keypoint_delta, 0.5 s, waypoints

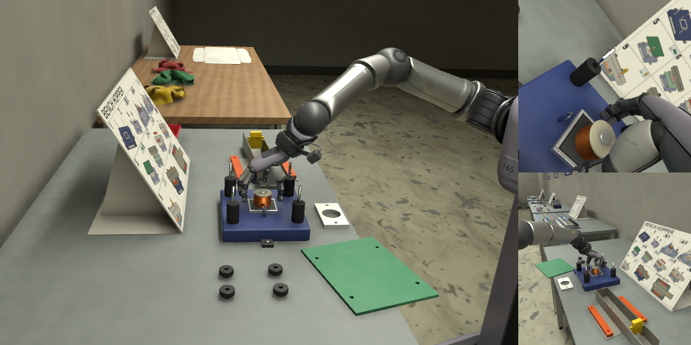R 24 465 995, 0 100 1, -100 0 -4, 64, tips 12 1 105, 19 78 106, 5 77 106, -9 33 53. Base. Camera 522, 1 38 92, 100 -4 0

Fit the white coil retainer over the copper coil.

R500486500507500500493500500t500496500i501503499m500505500r500501503 B500500500
